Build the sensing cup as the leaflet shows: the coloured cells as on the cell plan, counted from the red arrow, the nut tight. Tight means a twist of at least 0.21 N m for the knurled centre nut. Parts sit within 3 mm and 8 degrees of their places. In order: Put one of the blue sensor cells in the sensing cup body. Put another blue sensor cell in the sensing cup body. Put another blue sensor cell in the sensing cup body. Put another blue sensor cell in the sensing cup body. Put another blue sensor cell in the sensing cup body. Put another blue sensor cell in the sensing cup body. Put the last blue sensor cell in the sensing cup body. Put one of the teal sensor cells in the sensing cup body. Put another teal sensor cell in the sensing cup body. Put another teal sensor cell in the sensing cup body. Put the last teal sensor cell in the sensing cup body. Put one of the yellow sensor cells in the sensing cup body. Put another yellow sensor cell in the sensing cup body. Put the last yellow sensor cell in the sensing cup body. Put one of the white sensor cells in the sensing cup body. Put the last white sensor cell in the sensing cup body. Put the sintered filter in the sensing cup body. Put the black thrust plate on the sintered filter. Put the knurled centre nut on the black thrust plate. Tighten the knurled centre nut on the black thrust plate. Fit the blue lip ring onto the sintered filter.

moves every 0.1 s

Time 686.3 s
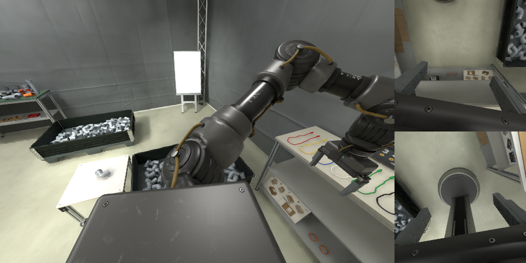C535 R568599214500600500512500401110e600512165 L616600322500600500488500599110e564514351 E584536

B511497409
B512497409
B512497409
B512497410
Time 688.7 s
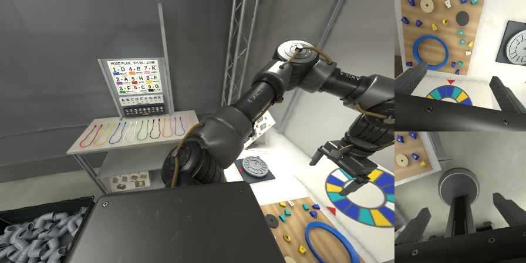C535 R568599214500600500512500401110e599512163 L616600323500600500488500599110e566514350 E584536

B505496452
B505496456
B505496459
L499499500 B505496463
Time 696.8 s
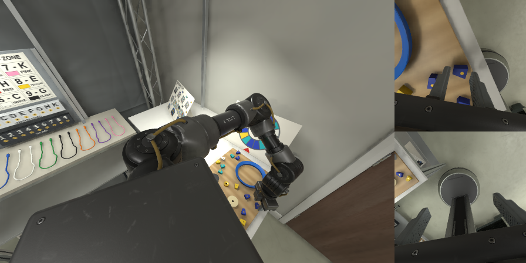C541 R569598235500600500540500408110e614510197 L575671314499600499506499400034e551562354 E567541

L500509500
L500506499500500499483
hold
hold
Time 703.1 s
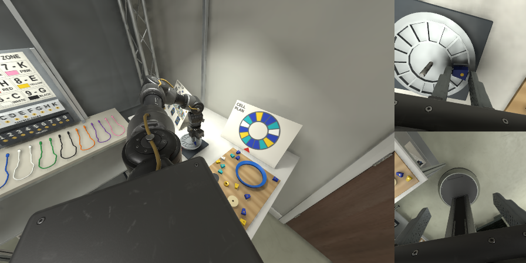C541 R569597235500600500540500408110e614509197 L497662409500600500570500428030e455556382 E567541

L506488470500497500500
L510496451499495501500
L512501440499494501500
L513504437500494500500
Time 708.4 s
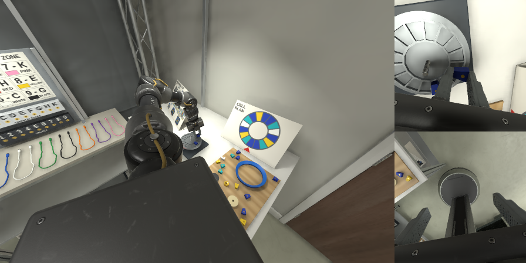C541 R569597235500600500540500408110e614509197 L501657424520598508591479536024e450556381 E567541

L501510500500500501500
L501512499
L501509499
L498505499
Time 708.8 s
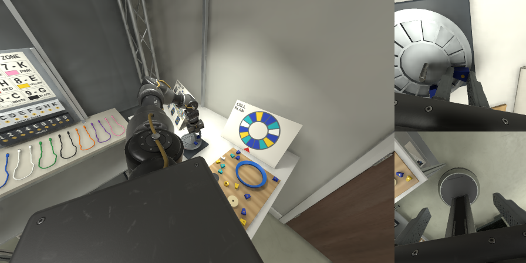C541 R569597235500600500540500408110e614509197 L501661423519598508591480536024e453557382 E567541

L495502498499499501500
L495502498497500506500
L498502499496500511500
L501503500495500514500
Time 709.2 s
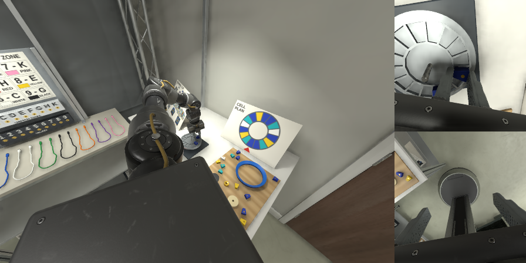C541 R569597235500600500540500408110e614509197 L500662423510599504592489537024e457558383 E567541

L502504500495500514500
L502503500497500509500
hold
hold
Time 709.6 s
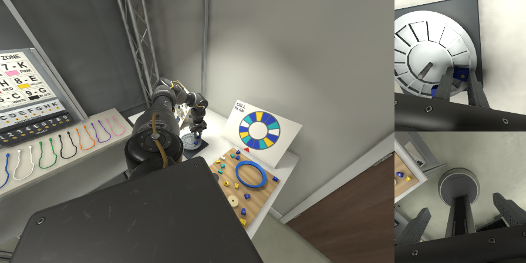C541 R569597235500600500540500408110e614509197 L501663423499600500593501537024e467559385 E567541

L499501500500500499510
L500501500500500500506
hold
hold
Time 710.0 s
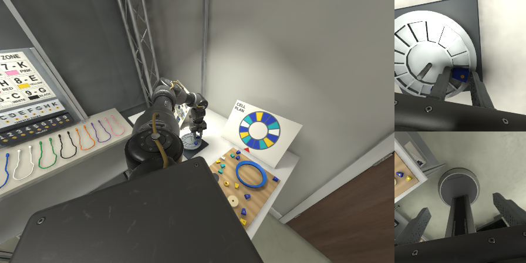C541 R569597235500600500540500408110e614509197 L501663423500600500593500537030e467559385 E567541

hold
hold
L500498499
L501490499
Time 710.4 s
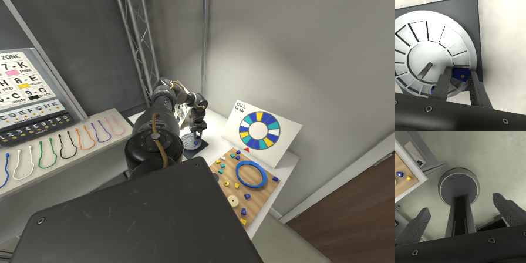C541 R569597235500600500540500408110e614509197 L501663423499600500593500537030e467559385 E567541

L505483498500499500504
L521485492500498500500
L540492485500496500500
L556500480499495500500
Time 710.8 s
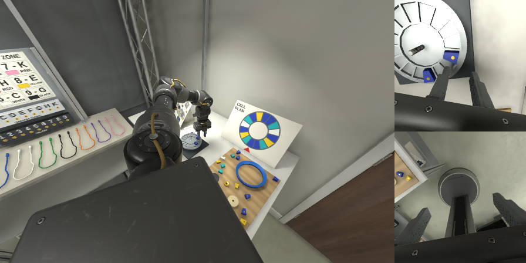C541 R569597235500600500540500408110e614509197 L511658420500600500591500541034e469558385 E567541

L561504479499494500500
L562506478500494500500e546505500
L561506477500494500500e549505498
L560505477500494500500
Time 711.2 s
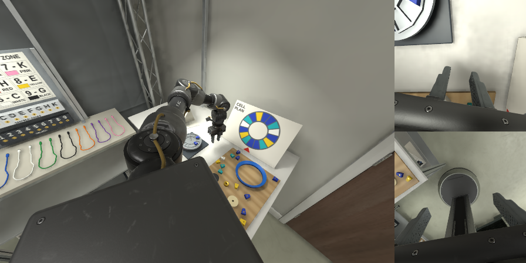C541 R569597235500600500540500408110e614509197 L534661411500600500588501548034e486560385 E567541

L560505478500494500500
L561505478500495500500
L560506478500495500500
L555507479500495500500
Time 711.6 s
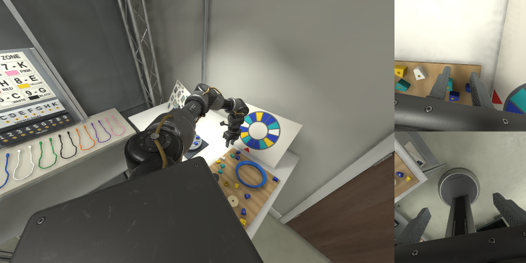C541 R569597235500600500540500408110e614509197 L555663404499600499585501553034e507564382 E567541

L546507482501495500500
L529510489
L515512494
L503510499
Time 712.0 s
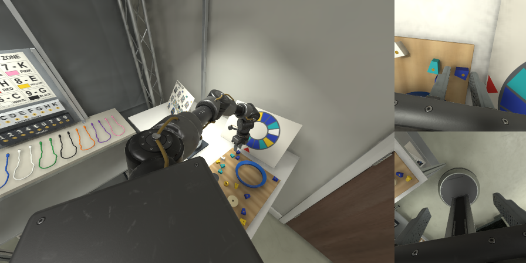C541 R569597235500600500540500408110e614509197 L568667400499600500582501557034e520568376 E567541

L501504500500500499500
hold
hold
hold
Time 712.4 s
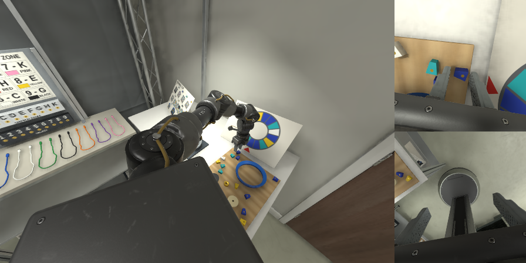C541 R569597235500600500540500408110e614509197 L568668400500600500582500557034e520569376 E567541

L501501499500502500500
L503503498500503500500
L504505498500505500500
L504506498500505500500
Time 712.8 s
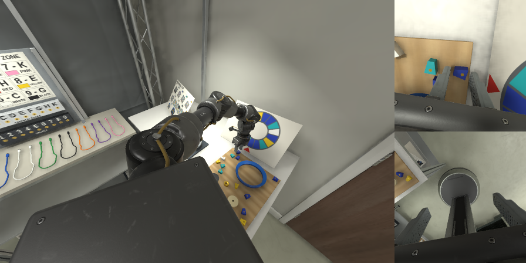C541 R569597235500600500540500408110e614509197 L569669399500600500584500554034e521570375 E567541

L503508498500504500500
L502510498
L500509499
L500506500500500500483
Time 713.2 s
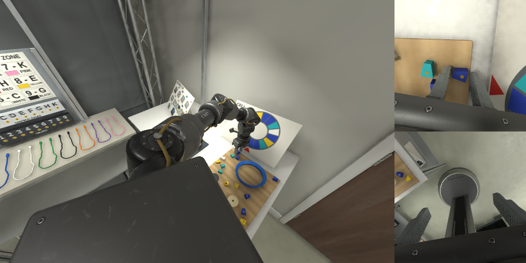C541 R569597235500600500540500408110e614509197 L570672399500600500586500551034e523572374 E567541

hold
L500501500
hold
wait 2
L500498500500500500493
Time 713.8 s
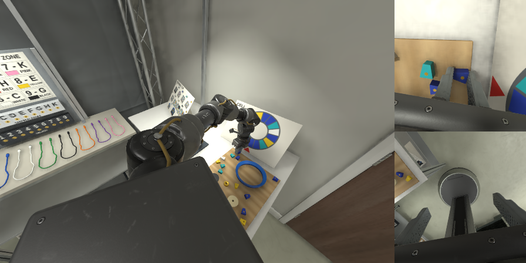C541 R569597235500600500540500408110e614509197 L570673399500600500586500551024e523572373 E567541

L500489500
L497478501
L482470508501498499500
L464469516502496497500e451475526
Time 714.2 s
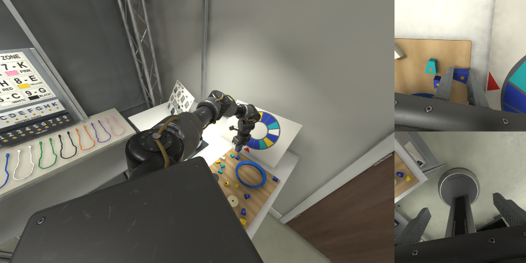C541 R569597235500600500540500408110e614509197 L569668399500600500586500551024e519568376 E567541

L446477523503495496500e435477527
L437486526503494496500e429484521
L433492528503494496500
L435493528503494496500
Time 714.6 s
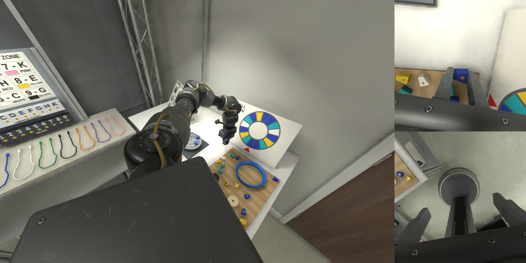C541 R569597235500600500540500408110e614509197 L546659409505600505581493558024e493561385 E567541

L435493528503494496500
L435492528503494496500
L434492528503494495500
L434492528503494495500
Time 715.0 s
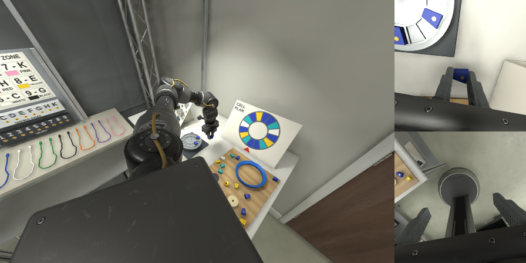C541 R569597235500600500540500408110e614509197 L520656420510599510576486564024e467558385 E567541

L439493526503494495500
L447495523502495496500
L464503515502497498500
L480509508501498499500
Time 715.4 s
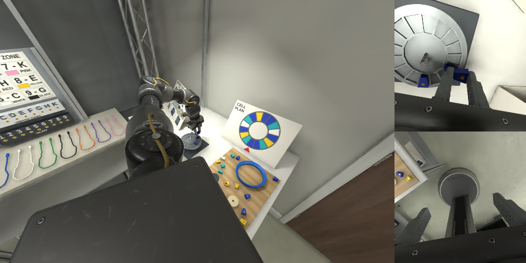C541 R569597235500600500540500408110e614509197 L501655427515598513571480568024e451556381 E567541

L493509503
hold
L501501500
hold
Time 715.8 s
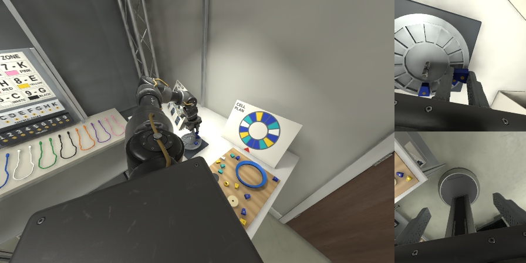C541 R569597235500600500540500408110e614509197 L497657429515598514570479568024e451556381 E567541

hold
hold
L502505500
L502510500
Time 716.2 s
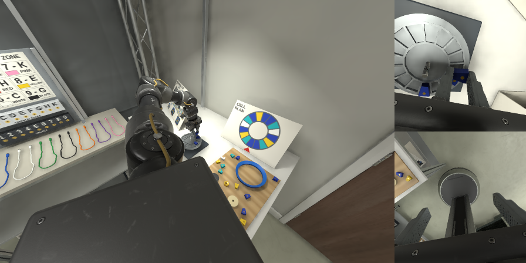C541 R569597235500600500540500408110e614509197 L498657429515598514570479568024e451556381 E567541

L502512500
L500509500
L498505498
L496502496499500501500
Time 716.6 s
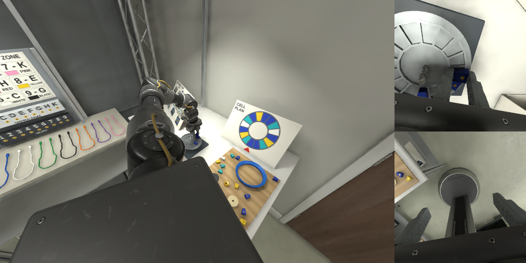C541 R569597235500600500540500408110e614509197 L498662429515598514570480568024e453557382 E567541

L497501497496500505500
L499502499492500509500
L502503500490501511500
L502504501490500510500
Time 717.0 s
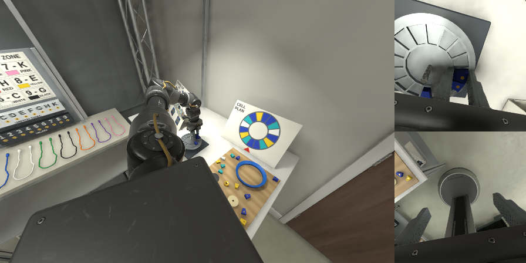C541 R569597235500600500540500408110e614509197 L498662428508599507571489569024e461559384 E567541

L501502501494500507500
hold
hold
L500500500
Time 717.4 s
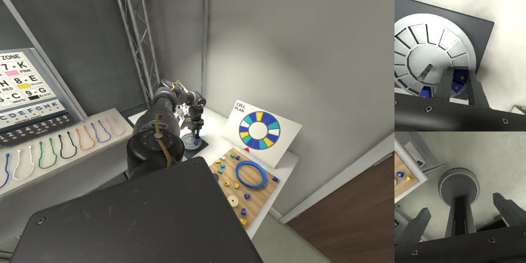C541 R569597235500600500540500408110e614509197 L497663428500600500572500570024e468561385 E567541

hold
L501500500500500500510
L501500500500500500506
hold
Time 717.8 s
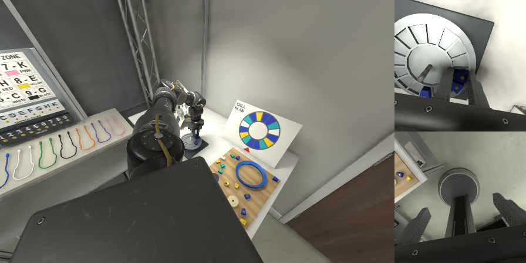C541 R569597235500600500540500408110e614509197 L497663428500600500572500570024e468561385 E567541

hold
L500494499
L502484498
L514482491500500500504
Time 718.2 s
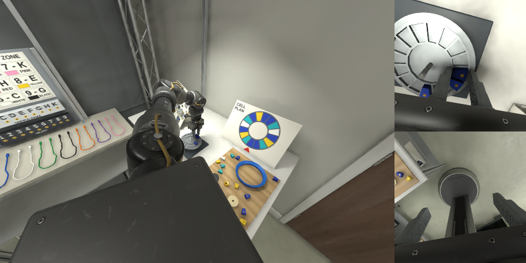C541 R569597235500600500540500408110e614509197 L498661428500600500572500570030e467560385 E567541

L533489479e509492502
L550499469
L559503464
L560506463
